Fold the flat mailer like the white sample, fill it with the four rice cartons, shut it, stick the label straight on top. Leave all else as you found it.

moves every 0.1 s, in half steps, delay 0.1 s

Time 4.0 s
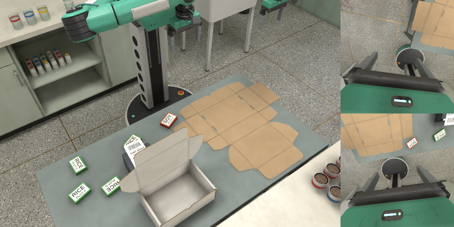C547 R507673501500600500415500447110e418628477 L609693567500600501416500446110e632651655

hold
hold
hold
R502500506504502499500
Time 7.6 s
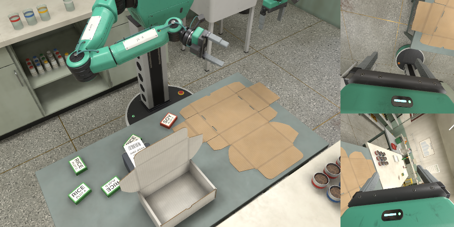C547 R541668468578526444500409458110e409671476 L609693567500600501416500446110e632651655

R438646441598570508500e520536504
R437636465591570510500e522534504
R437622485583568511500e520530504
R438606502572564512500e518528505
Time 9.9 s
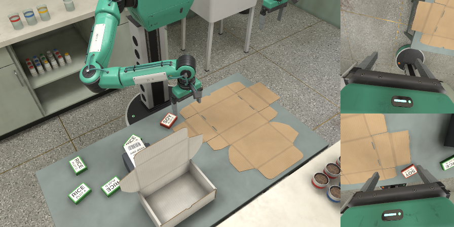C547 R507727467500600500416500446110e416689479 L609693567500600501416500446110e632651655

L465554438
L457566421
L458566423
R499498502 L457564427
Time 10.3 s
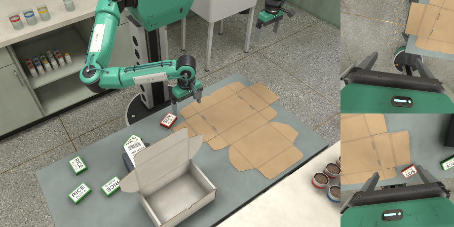C547 R507727467500600500416500446110e416689479 L603704554500600502416501446110e633654643

L455564428e494520412
Re504498499 L457564427498500501500
R501502496500500500460 L459564425e485528415
R517516474500500500460 L459562427
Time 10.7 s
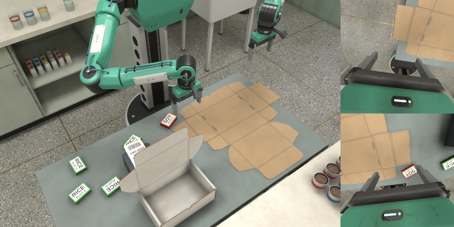C547 R507727467500600500416500446110e416690479 L594718538500600501416501446110e632658624

R536540452500500500460 L457568427
R546544436500500500460 L461564424
R547546436500500500460 L459566427
R546544436498500501460 L457564427
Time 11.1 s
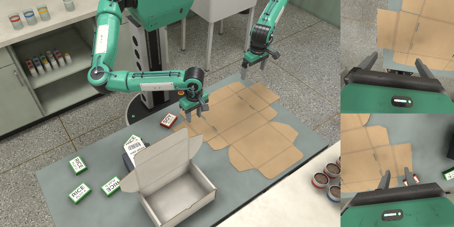C547 R514735456500600501416500446030e423690479 L586733521500600501416501446110e627666606

R544546439 L458564429
R534554448 L460566430e450538425
R525566459499500498500 L464570436e451534435
R511572474 L477572457
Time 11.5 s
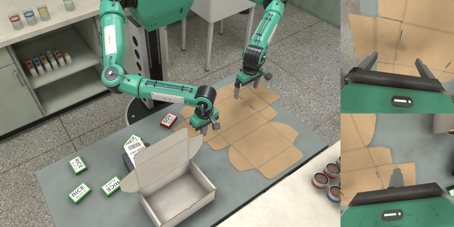C547 R523747444499600501416500446000e436692480 L577748505500600501416501446110e617674590

R502568487 L489572483
R499550496 L499556498
R501532502 L501536502
R501516502 L501528504498500501500
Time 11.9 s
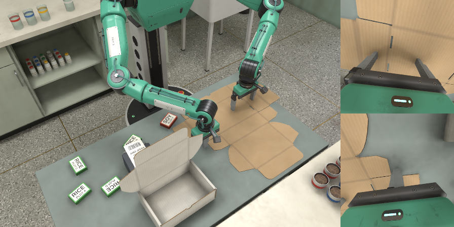C547 R524760441500600501416500446000e441697483 L575759501500600501416501446110e611681583

hold
hold
R504504501
R507502502
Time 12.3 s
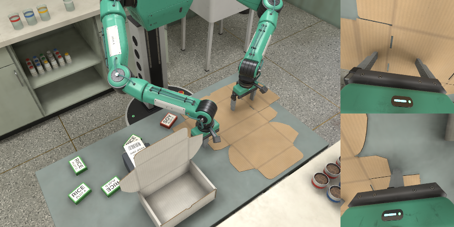C547 R524760441500600500416500446000e441697483 L575759501501600500416501446110e611681583

R512500507
R515500508
hold
R505498503
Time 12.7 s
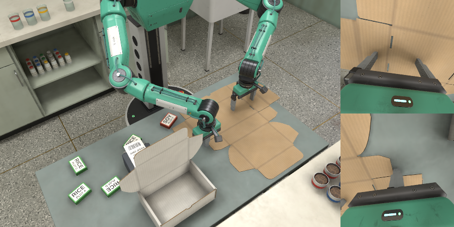C547 R525760442499600500416500446000e443697483 L575759501501600500416501446110e611681583

R503490503e501490496
R502478501
R505466503
R510460505
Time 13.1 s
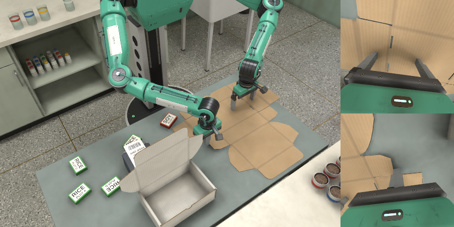C547 R526757443500600500416500446000e442696483 L575759501501600500416501446110e611681583

R516458510
R523458514
R531464520
R541474525
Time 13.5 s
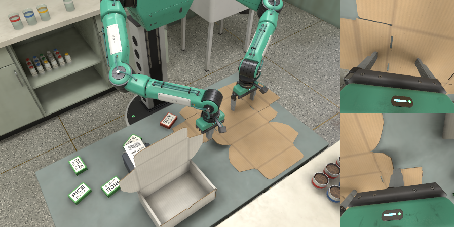C547 R529748445500600500416500446000e444693482 L575759501501600500416501446110e611681583

R552490533
R565504541501500498500
R570524546507498489500
R565546543514498483500
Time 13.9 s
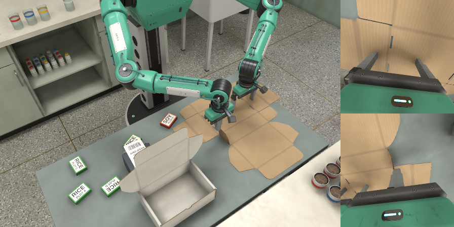C547 R540742452502600500416502446000e451691482 L575759501501600500416501446110e611681583

R549570531515500481500e516538520
R534584521514500483500
R510584505511502488500
R510552505507500489500
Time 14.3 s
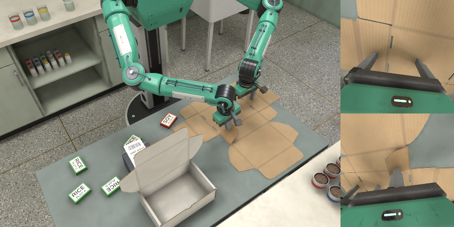C547 R551754459516598511417519447000e456697486 L575759501501600500416501446110e611681583

R503520503502500493500
R499500502
R491462497499500504500
R482422489496500507500
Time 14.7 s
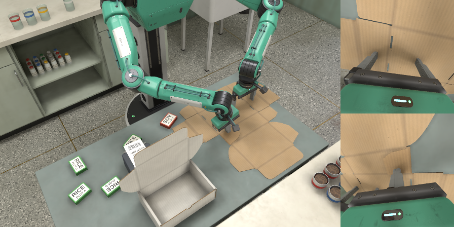C547 R551757459520597513418524447000e454701488 L575759501501600500416501446110e611681583

R470402484494500508500
R455414489495500510500e471458473
R434446509495500512500
R416480532495500510500
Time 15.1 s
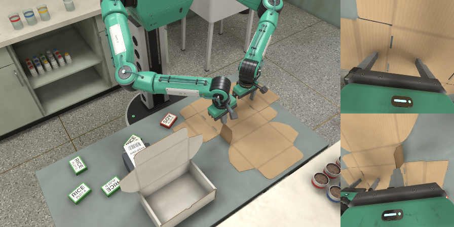C547 R543738457514599508417516447000e450693483 L575759501501600500416501446110e611681583

R407500545495500510500
R405502545495500510500
R406504547495500510500
R406504547497500509500e417500502
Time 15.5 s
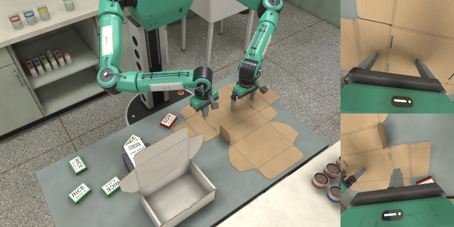C547 R523737466507600503416508446000e432695481 L575759501501600500416501446110e611681583

R406510547497500511500
R409520546497500511500
R429548540498500507500
R451572531
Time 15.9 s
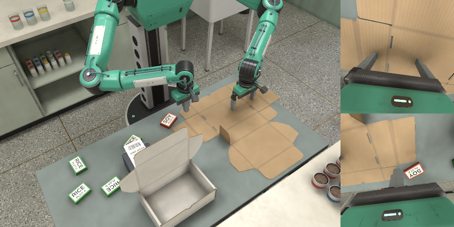C547 R504740475500600500416500446000e414695482 L575759501501600500416501446110e611681583

R472562519
R490538507
R501516502
hold
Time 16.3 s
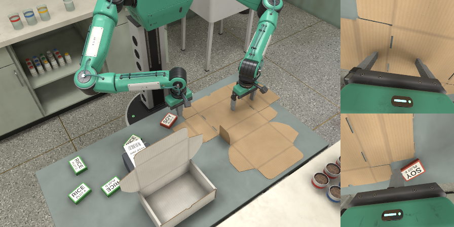C547 R498751479500600500416500446000e406699486 L575759501501600500416501446110e611681583

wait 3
R502502499
R504502499
hold
hold
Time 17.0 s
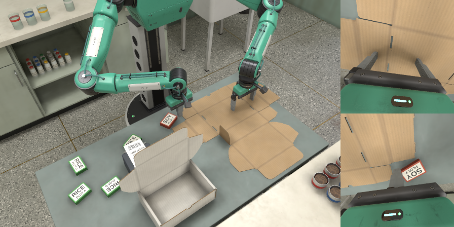C547 R499751479500600500416500446000e407700486 L575759501501600500416501446110e611681583

hold
R507530502
R512554505
R510548505
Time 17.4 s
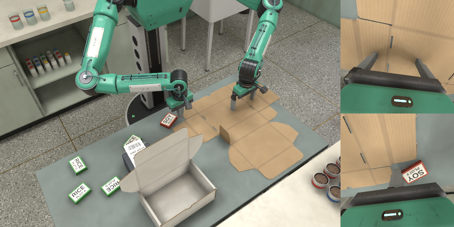C547 R500756479500600500416500446000e407701486 L575759501501600500416501446110e611681583

R507524502
R510510505
R515502508
hold
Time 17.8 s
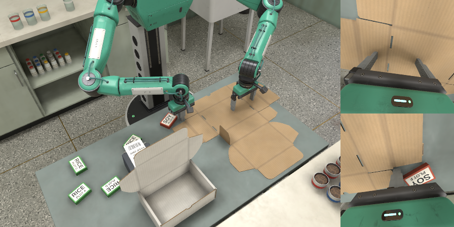C547 R501760480500600500416500446000e409704488 L575759501501600500416501446110e611681583

hold
R505492503
R507480504
R510466505
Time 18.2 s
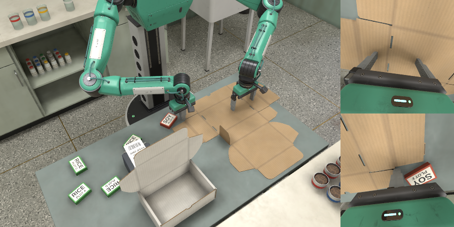C547 R502759480499600500416499446000e410704487 L575759501501600500416501446110e611681583

R515460508e511484488
R520456513
R526458517
R536466523
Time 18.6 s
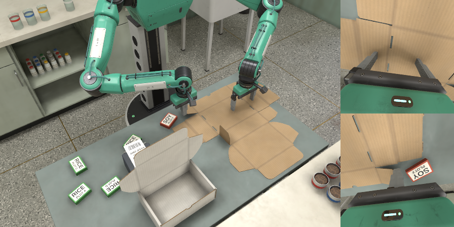C547 R504751482499600500416499446000e412701485 L575759501501600500416501446110e611681583

R544476529
R557490537
R566504541503500497500
R566508539507500489500
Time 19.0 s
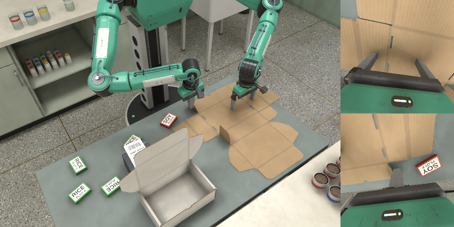C547 R514746488500600500416500446000e420701484 L575759501501600500416501446110e611681583

R560518538511500482500
R550534533512500478500
R541548525512500478500
R527548515511500482500
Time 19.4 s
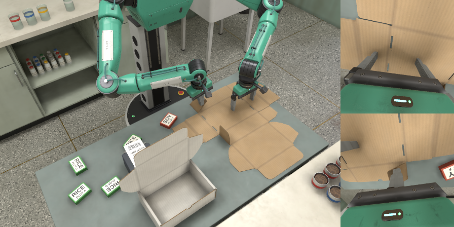C547 R526752496512599508417515447000e427707487 L575759501501600500416501446110e611681583

R515540508509500487500
R505522503
R498500499
R490462495495500506500e501476483
